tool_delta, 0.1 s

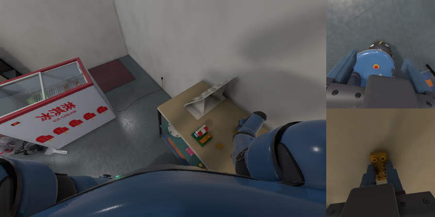R 628 851 343, 0 100 0, 87 0 -49, 25. L -459 1081 -31, 0 100 0, 6 0 100, 94. Base. Camera 1732, 0 84 55, 100 0 0

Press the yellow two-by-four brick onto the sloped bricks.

R500500501500500500489 L500500500 B500500500
